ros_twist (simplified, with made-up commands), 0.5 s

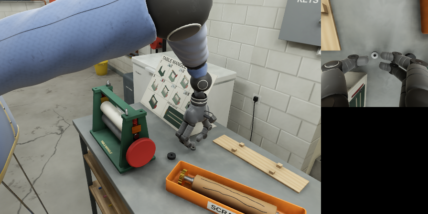R 826 -64 34, -1 0 -100, -96 -29 1, 26, tips 0 -25 158, 15 23 160, -15 23 160. Camera 447 -744 581, 29 84 -45, 95 -31 2

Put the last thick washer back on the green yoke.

twist: {linear: {x: -0.001, y: 0.001, z: -0.017}, angular: {x: 0.00, y: 0.00, z: 0.00}}
gripper: {position: 0.025}
thumb: {thumb_x: 0.000, thumb_y: 0.000, thumb_z: 0.000}
index: {index_x: 0.000, index_y: 0.000, index_z: 0.000}
middle: {middle_x: 0.000, middle_y: 0.000, middle_z: 0.000}
